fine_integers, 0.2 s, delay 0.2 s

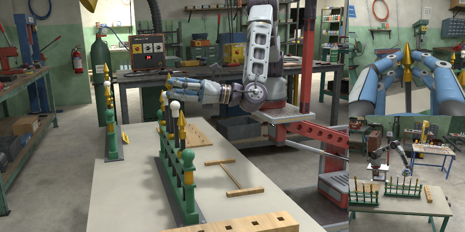R 852 441 336, 95 -27 17, -27 -96 1, 13, tips 19 -13 146, 18 16 146, -18 16 146, -18 -13 146. Base. Camera 1035 1384 505, -19 -95 -26, -98 21 -5
85176,44113,33626,18798,-2547,22293,1252,1877,-1289,14583,1842,1562,14593,-1842,1602,14562,-1842,-1302,14598,0,0,0

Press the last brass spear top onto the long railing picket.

85121,44021,34041,18815,-2555,22275,0,1840,579,13677,1842,-1190,13226,-1842,-1140,13221,-1842,1447,13167,1,12,-1
